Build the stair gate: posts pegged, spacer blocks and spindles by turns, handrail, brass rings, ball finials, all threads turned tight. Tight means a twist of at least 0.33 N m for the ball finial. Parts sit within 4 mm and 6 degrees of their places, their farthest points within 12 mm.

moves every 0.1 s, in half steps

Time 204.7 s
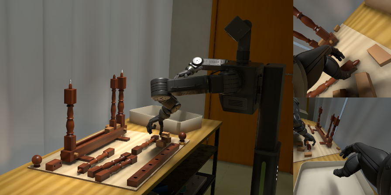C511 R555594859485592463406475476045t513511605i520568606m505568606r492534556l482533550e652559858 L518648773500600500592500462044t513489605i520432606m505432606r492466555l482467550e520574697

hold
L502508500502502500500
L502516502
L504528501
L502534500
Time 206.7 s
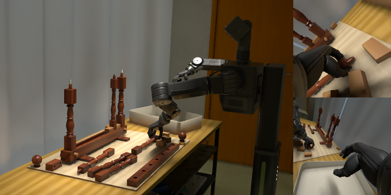C511 R555594859485592463406475476045t513511605i520568606m505568606r492534556l482533550e652559858 L518656774500600500592500461027t513483605i520443606m505443606r492466555l482467550e521579698

Lt500495499i500503499m500503498
Lt501489498i499503499m500505498r500500498l501500499
L503484503t501484497i499504498m500506498l501500498
L506456511r500500498e497474513
L507418513498500500500i499507498m499507498r500500498l501500498e491438516
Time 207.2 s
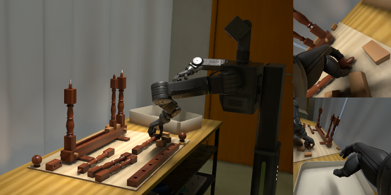C511 R555594859485592463406475476045t513511605i520568606m505568606r492534556l482533550e652559858 L518653775500600500592500461026t513482605i520443605m506443605r492466553l482467548e521578698

L503384503r500500498l500500498e488400509
Re496500501 L498364490r500500498e489368496
L493354477500500500500e494352483
L488352466r500500498l500500498e503352469
L485350458e509372449
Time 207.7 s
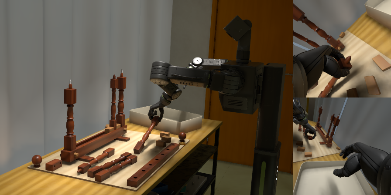C511 R555594859485592463406475476045t513511605i520568606m505568606r492534556l482533550e652559858 L517626772500600500592500461026t513482605i520444605m505444606r492466550l482467545e519555697

L483352450e516388431
L479356441r500499498l500499498e524396423
L474368428e531402409
L464384410e536422392
L456406391e536454375
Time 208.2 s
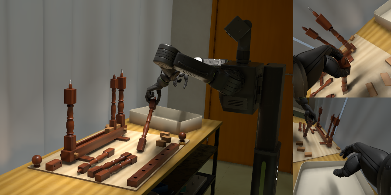C511 R555594859485592463406475476045t513511605i520568606m505568606r492534556l482533550e652559858 L512600760500600500592500461026t513482605i519444605m505444606r492465548l482466543e524534680

L450428376m500508497r500499499l500499500e538484363
L446448366
L445466361
L446480364
L450492374
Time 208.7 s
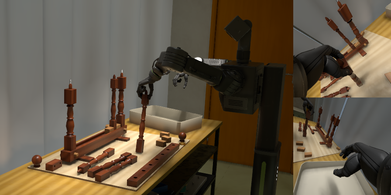C511 R555594859485592463406475476045t513511605i520568606m505568606r492534556l482533550e652559858 L501591734500600501592500461025t513482605i519444605m505444606r492464547l481465543e532535652

L455502389
L464508410
L474494436
L484468463
L492434483e515478493
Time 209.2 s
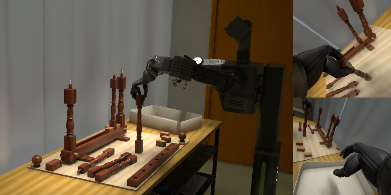C511 R555594859485592463406476476045t513511605i520568606m505568606r492534556l482533550e652559858 L494589720500600500592500461025t513482605i519444605m505444605r492464547l481465543e539542638

L499402494e513460503
L504394499e512456508
L506402499t499486497i500506499m500507498e508462510
L504428499
hold
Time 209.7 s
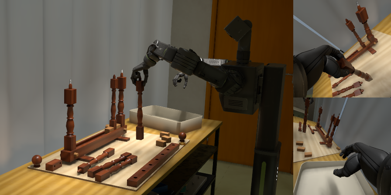C511 R555594859485592463406475476045t513511605i520568606m505568606r492534556l482533550e652559858 L495571720500600500592500461026t512482605i520444606m506444606r492464547l481465543e541535638

hold
hold
hold
hold
L497496503500500502500
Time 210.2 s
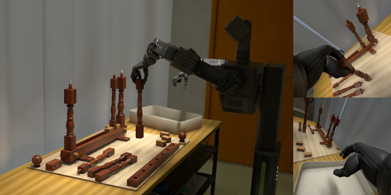C511 R555594859485592463406475476045t513511605i520568606m505568606r492534556l482533550e652559858 L494570720500600500592500461025t512482605i520444606m506444606r492464547l481465543e541534639

L486496511503500503500
L471494525506498507500t502486497m499508497
L456494540510498510500
L439490556513498513500
L423490568518498515500e464484561
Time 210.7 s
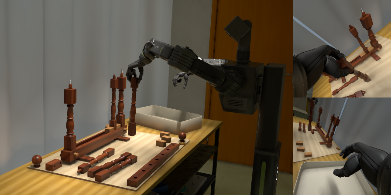C511 R555594859485592463406475476045t513511605i520568606m505568606r492534556l482533550e652559858 L486569727495600505592507462026t512482605i520444606m505444606r492464547l481465543e538533643

L410490575518498517500e460486570
L402494577518498515500e458490579
L401496571513498513500e458500579
L407500561511498512500e462502578
L420502546
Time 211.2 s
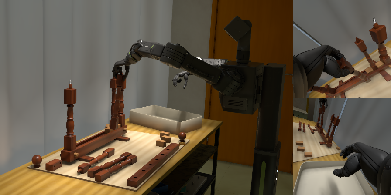C511 R555594859485592463406476476045t513511605i520568606m505568606r492534556l482533550e652559858 L467568742487598514592517464026t512482605i520444606m505444606r492464547l481465543e531531658

L433504533
L453504520
L470502513
L485500505
hold
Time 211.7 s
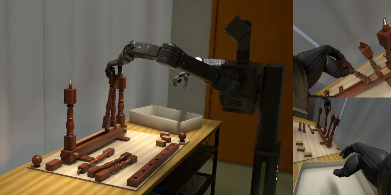C511 R555594859485592463406475476045t513511605i520568606m505568606r492534556l482533550e653559858 L459569746485598515592519465026t512482605i520444606m505444606r492464547l481465543e527532666

hold
L502498498
hold
hold
L502508498498502502500
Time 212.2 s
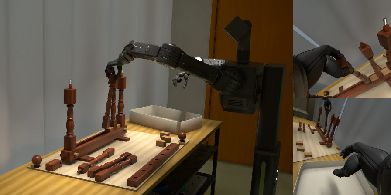C511 R555594859485592463406475476045t513511605i520568606m505568606r492534556l482533550e653559858 L459569746485598515591519465026t512482605i520444606m505444606r492464547l481465543e527532666

L502518498497504505500
L502528500
L502532500
L502526502498500502500
L504520501
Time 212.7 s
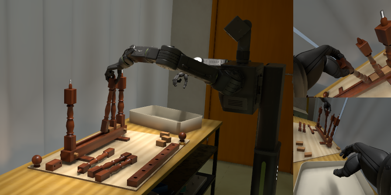C511 R555594859485592463406475476045t513511605i520568606m505568606r492534556l482533550e653559858 L458574746483598514590521463026t512482605i520444606m505444606r492464547l481465543e526534666

L510510500
L514504499
L518500496
L514500497
L489502505496500493500e493498526
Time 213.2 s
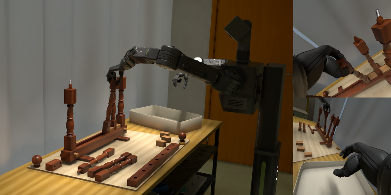C511 R555594859485592463406475476045t513511605i520568606m505568606r492534556l482533550e653559858 L461576747483598513590521463026t512482605i520444606m505444606r492464547l481465543e526534665

L463504516495500485500e484500559
L446506524491500479500
L445506528491500479500
L457508520494500483500
L474508512
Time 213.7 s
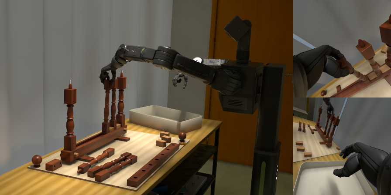C511 R555594859485592463406476476045t513511605i520568606m505568606r492534556l482533550e653559858 L451577751496600508592507462026t512482605i520444606m505444606r492464547l481465543e523536678

L488506501499500496500
hold
hold
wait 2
L502498498500500500500t501493499i499503499m500504499
L502498498t501500500i500500501m500501500
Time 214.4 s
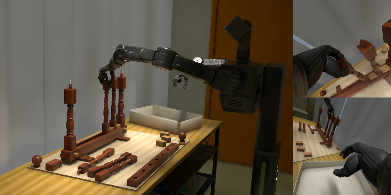C511 R555594859485592463406475476045t513511605i520568606m505568606r492534556l482533550e653559858 L450578751497600508592506462026t513482605i520444606m505444606r492464547l481465543e522537681

L502496498t500501500i500499500m500499500
L502492498t500501500i500498500m500498500
L503474497503500505500t499502500m500497500
L507450496505500513500t500502500i500497500m500497500
L511424494509500521500t500507499i500491499m500491499r500500501l500501502
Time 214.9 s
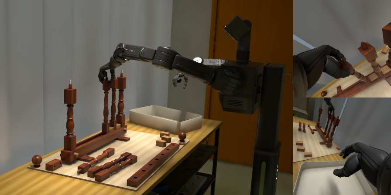C511 R555594859485592463406475476045t513511605i520568606m505568606r492534556l482533550e653559858 L450575752495599509592508462032t513485605i520441606m505441606r492464547l481465543e523536680

L518410490510500527500t500511499i500486499m500486499r500503503e521460463
L548426477509500523500t500509500r500502505l501502504e528460439
L582454462507500515500t500504500r500501503l500500503e535464415
L615484454504504507500i500498500m500498500r500500502l500500503e539478397
L629504455503510503500r500500502l500500502e539490399
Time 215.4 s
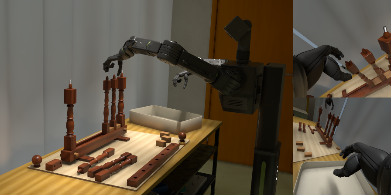C511 R555594859485592463406475476045t513511605i520568606m505568606r492534556l482533550e653559858 L460562747481597514590523463055t513494604i520427605m505427605r492466552l481466547e529529667

L624530479500522502500
L608552507498536498500r500500502
L589568532495546497500r500500502l500500501
L573576545493550495500
L566578551493552495500l501501501
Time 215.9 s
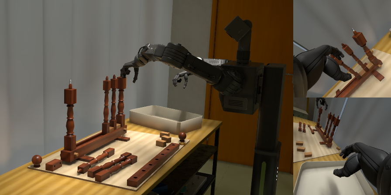C511 R555594859485592463406475476045t513511605i520568606m505568606r492534556l482533550e652559858 L481572749484597516579523443054t513494604i520427605m505427605r492467555l482467549e531532656

L565578553493552495500
L565578553493552497500e479524525
L564578551495552497500e478522531
L562578552495552497500
L561578552495552497500
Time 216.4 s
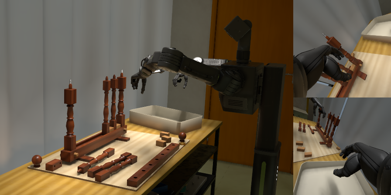C511 R555594859485592463406475476045t513511605i520568606m505568606r492534556l482533550e652559858 L494587759492598516554518418054t513494604i520427605m505427605r492467555l482467550e527536661

L561578552495552497500
L561578552495552497500
L562576552495552497500
L563576554493552497500
L563576554493552497500
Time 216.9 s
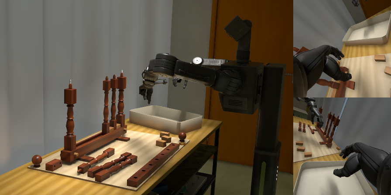C511 R555594859485592463406475476045t513511605i520568606m505568606r492534556l482533550e652559858 L506603770499599513522513403054t513494604i520427605m505427605r492467555l482467550e522544670

L563576554493552497500
L563576554495552497500
L563576554495552497500e486570568
L562578552495552497500e490572578
L562578552495552497500
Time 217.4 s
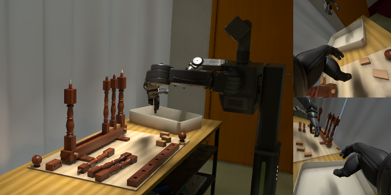C511 R555594859485592463406476476045t513511605i520568606m505568606r492534556l482533550e653559858 L518619781505600507487508401054t513494604i520427605m505427605r492467555l482467550e519557684

L563576554495552497500
L561580552495550497500
L551588544496542499500
L540594532498532498500
L527588519
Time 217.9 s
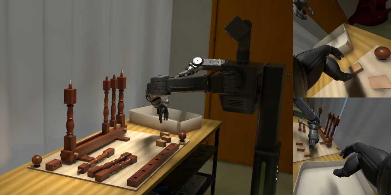C511 R555594859485592463406475476045t513511605i520568606m505568606r492534556l482533550e653559858 L529636791508600501456505410054t513494604i520427605m505427605r492467555l482467550e520572700

L514576507e515548530
L506548501500504502500e510528516
Le505510511
hold
hold
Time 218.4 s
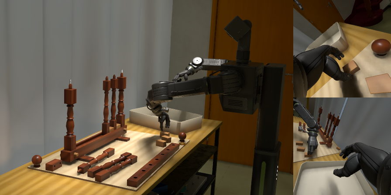C511 R555594859485592463406475476045t513511605i520568606m505568606r492534556l482533550e653559858 L531646792508600501452505412054t513494604i520427605m505427605r492467555l482467550e522579703

hold
L502508498t500496500i500503500m500503500
L502518498502498498500t500494500i500505500m500505500
L502528498i500505500m500505500
L502532498t500495500i500505500m500505500
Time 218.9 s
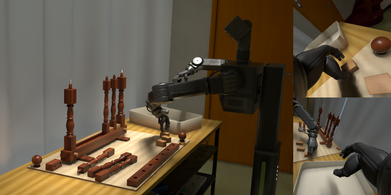C511 R555594859485592463406475476045t513511605i520568606m505568606r492534556l482533550e653559858 L531649792509600501453506412044t513489604i520432605m505432605r492467555l482467550e523580703

L502534498t500496500i500505500m500505500
L503534497t500496500i500505500m500505500
L502524498t500496500i500505500m500505500
Lt500496500i500505500m500505500
Li500505500m500505500
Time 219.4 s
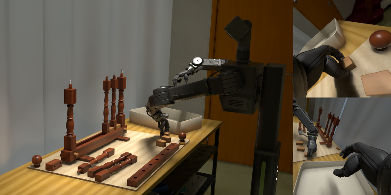C511 R555594859485592463406475476045t513511605i520568606m505568606r492534556l482533550e653559858 L531654793509600502453506412031t513483604i520440605m505439605r492467555l482467550e524585704

Lt500496500i500505500m500505500
Li500505500m500505500
Lt500501500i500501500m500505500
Lt500496499i500501499m500502499
Lt500491498i499503499m500503498r500499498l500499499
L502484498t501486497i499505499m500503498r500500497l500500498
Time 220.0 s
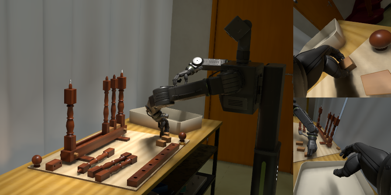C511 R555594859485592463406475476045t513511605i520568606m505568606r492534556l482533550e653559858 L531654793509600502453506412027t513482604i520443605m505443605r492466555l482467550e524585704

L502456498m500504498
L496424493500496502500i499506499m500506498r500500498l501500498e481448490
L487398487500490500500i499507498r500500498l501500498
L464402467500478500500r500500498
L437428444502460500500r500500498l500500498
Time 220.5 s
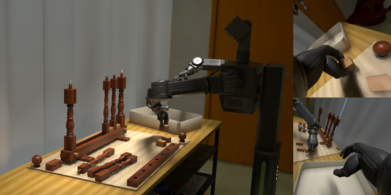C511 R555594859485592463406475476045t513511605i520568606m505568606r492534556l482533550e653559858 L529641791508600502457505410026t513481604i519443605m505443605r492466551l483467546e521575700

L412460425502444502500e484446409
L399480413504434501500i500506499r500500498l500500498e490452406
L394488408504432501500e495452413
L392492409504430501500
L392492409504430501500
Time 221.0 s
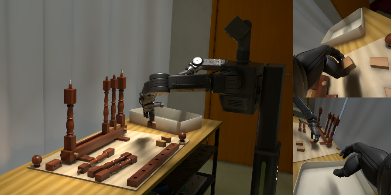C511 R555594859485592463406475476045t513511605i520568606m505568606r492534556l482533550e652559858 L509635776506600507498507400026t513481604i520443605m505443605r492467549l483467544e519565682

L392492409504430501500r499499499l500499499
L394492408504430501500
L392492409504430501500e510484445
L392492409504430501500e511504446
L392492409505430503500
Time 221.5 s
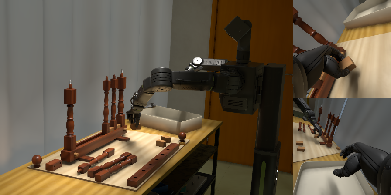C511 R555594859485592463406475476045t513511605i520568606m505568606r492534556l482533550e653559858 L489634760501599511541510409026t513481604i520443605m505443605r491466548l482466543e520559670

L390494409503430503500r500499499l500499499
L390494409503428503500
L391494411502428502500
L391492411503428503500
L392498429503438503500e498514511
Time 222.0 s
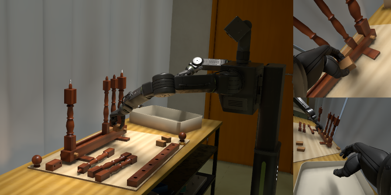C511 R555594859485592463406475476045t513511605i520568606m505568606r492534556l482533550e653560858 L465633741494599513581512442026t513481604i520443605m505443605r492465547l482465543e522564662

L395508461503454503500
L408514493502472502500
L425518514
L447514522
hold
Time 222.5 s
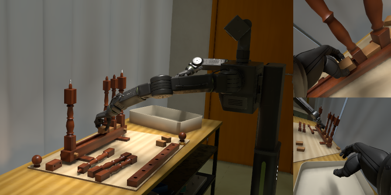C511 R555594859485592463406475476045t513511605i520568606m505568606r492534556l482533550e652559858 L447635738491599512591514461026t513481604i520443605m505443605r492465547l482465543e520567672

hold
hold
hold
hold
hold
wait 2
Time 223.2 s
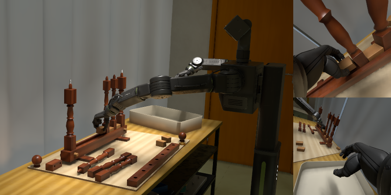C511 R555594859485592463406475476045t513511605i520568606m505568606r492534556l482533550e653559858 L446636739490599512591514461026t513481604i520443605m505443605r492465547l482465543e520568674

L503500497
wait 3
L502506500503500497500
L502512502505502495500
L503516503507502494500
L504514501
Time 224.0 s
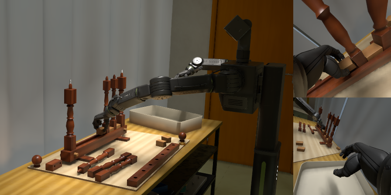C511 R555594859485592463406475476045t513511605i520568606m505568606r492534556l482533550e653559858 L446638740492599514591513461026t513481604i520443605m505443605r492465547l482465543e520569675

L508508498
L509504496500500500500
L505506497497500495500
L502510500496500491500
L498514502495500487500
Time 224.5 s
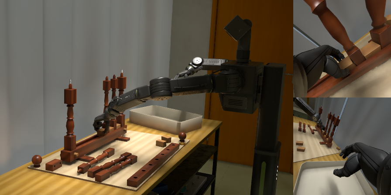C511 R555594859485592463406475476045t513511605i520568606m505568606r492534556l482533550e653559858 L446640740495599514591510460026t513481604i520443605m505443605r492465547l482465543e520570676

L499514504495500487500
L501512504
L502508502
hold
hold
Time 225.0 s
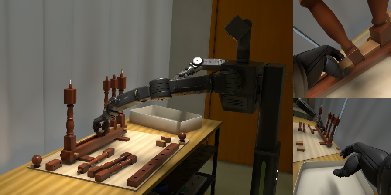C511 R555594859485592463406475476045t513511605i520568606m505568606r492534556l482533550e653559858 L446642741501599512592504460026t513481604i520443605m505443605r492465547l482465543e520571679

hold
Lt501492499i499505499m500504499r500499500
Lt500497500i500502500m500501500
Lt500501500i500499500m500499500r500501500
L503500497i500499500m500499500r500501500
Lt500502500i500498500m500498500
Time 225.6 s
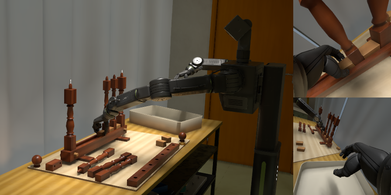C511 R555594859485592463406475476045t513511605i520568606m505568606r492534556l482533550e652559858 L446642741501599512592504460028t513482604i520441606m505441605r492465547l482465543e520571680

L502498498t500503500i500498500m500498500
L501490496t500507500i500493500m500493500r500500501l500500501
L501478494t500510501i500492500m500490500r500500503l500501503
L500464490t500507501m500493500r500499504
L505458485t500502500m500497500r500501505l500501505e498470482
